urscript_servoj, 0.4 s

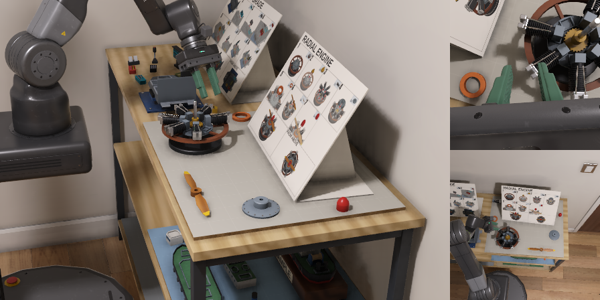R joints -21 38 111 -53 44 -48, 502 -2 118, 20 -52 -83, -92 -38 1, 33. Torso joints 463. Base. Camera 67 -1748 836, 24 86 -44, 97 -26 1
servoj([-0.3723, 0.6642, 1.9454, -0.9213, 0.7701, -0.8356])
rq_move(179)
set_torso([0.463])
set_base([0.000, 0.000, 0.0000])

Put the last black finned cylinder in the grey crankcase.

servoj([-0.3276, 0.7994, 1.5764, -0.6559, 0.8095, -1.3266])
set_base([0.000, 0.000, -0.0001])
